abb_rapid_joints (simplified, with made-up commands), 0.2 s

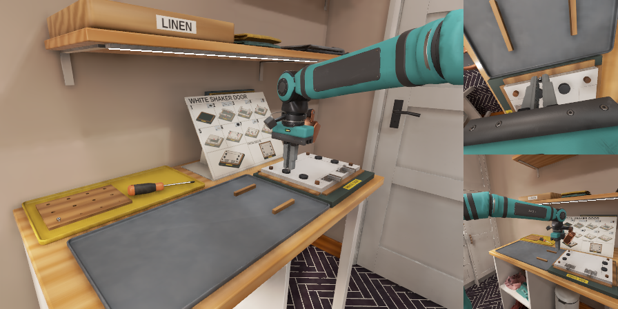R joints -12 -3 105 0 79 68, 606 118 90, 0 1 -100, 83 55 0, 8. Base. Camera -92 430 352, 94 -18 -30, -19 -98 1
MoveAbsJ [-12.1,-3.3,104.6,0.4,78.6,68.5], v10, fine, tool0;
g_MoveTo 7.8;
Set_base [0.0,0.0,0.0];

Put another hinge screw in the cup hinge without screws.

MoveAbsJ [-4.1,-3.6,105.0,0.0,78.6,60.6], v300, fine, tool0;
g_MoveTo 0.0;
Set_base [0.1,-0.1,0.0];
